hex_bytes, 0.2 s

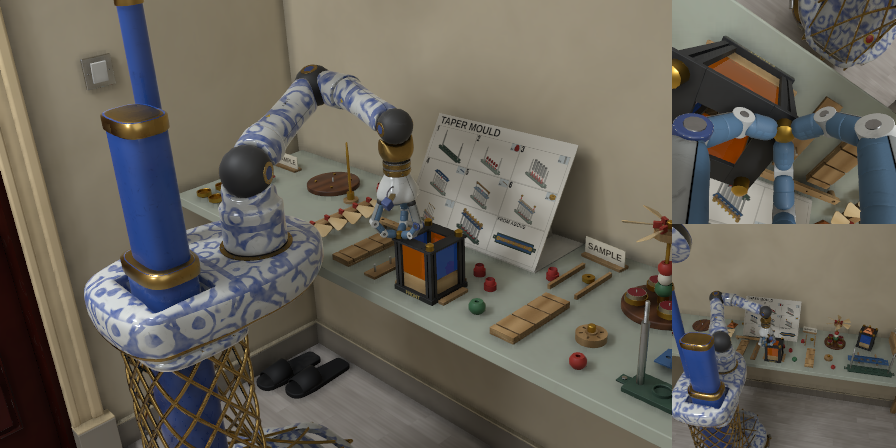R 78 762 1560, -1 100 -1, -67 0 74, 12, tips 0 -15 132, 13 8 132, -10 6 132. Base. Camera 891, -3 42 91, 100 8 0

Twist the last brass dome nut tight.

7FD7FB8018097F6822FFF800800800800800800800800800800800800
